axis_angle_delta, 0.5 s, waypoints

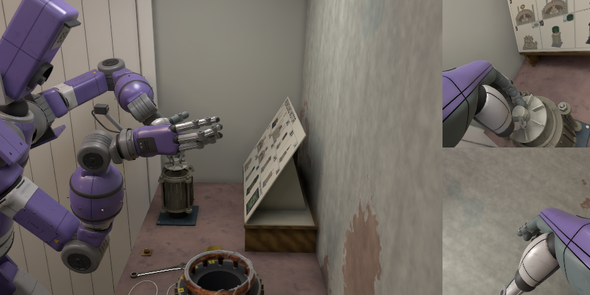R 545 -237 489, 83 53 17, 52 -85 10, 96, tips 15 -12 123, 21 106 124, 4 106 125, -13 107 122. L 476 226 218, 1 2 -100, -71 -70 -2, 13, tips 15 -33 124, 25 -61 126, 6 -62 124, -10 -43 55. Base. Camera 525 -1099 747, 7 93 -35, 100 -8 0

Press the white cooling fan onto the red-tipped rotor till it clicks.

right position: 0.0 0.0 0.0; rotation: -0.44 -0.89 0.15 0.2; thumb: 0.0 0.0 0.0
left position: 0.0 0.0 -1.1; rotation: -0.17 0.00 0.99 0.5; gripper: 0.0; thumb: 0.6 -2.6 -1.1; index: -0.4 1.7 -0.7; middle: 0.0 1.0 -0.4; ring: 0.0 0.0 0.0
base: 0.0 0.0 0.0
